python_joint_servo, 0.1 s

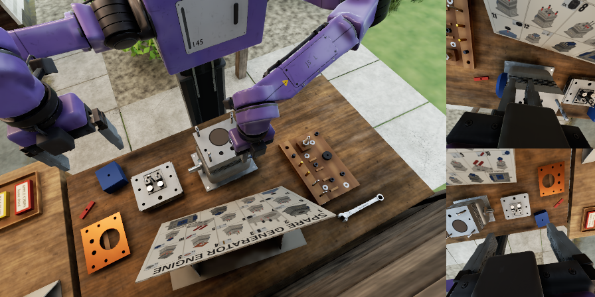R joints 143 82 65 114 -13 -146 93, 390 -381 1176, 0 0 -100, 0 -100 0, 94. L joints 103 6 77 85 -47 -95 102, 463 -66 1006, 0 0 -100, -5 -100 0, 20. Torso joints 792. Base. Camera 673 -217 1539, -43 16 -89, 43 90 -4
right.servo_j([2.494, 1.433, 1.130, 1.996, -0.231, -2.550, 1.623])
right.gripper.move(0.094)
left.servo_j([1.800, 0.109, 1.342, 1.487, -0.822, -1.664, 1.782])
left.gripper.move(0.020)
torso.move(0.792)
base.move(0.000, 0.000, 0.000)

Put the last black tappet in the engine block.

right.servo_j([2.496, 1.433, 1.130, 1.995, -0.227, -2.553, 1.625])
left.servo_j([1.730, 0.262, 1.310, 1.554, -0.928, -1.618, 1.649])
left.gripper.move(0.022)
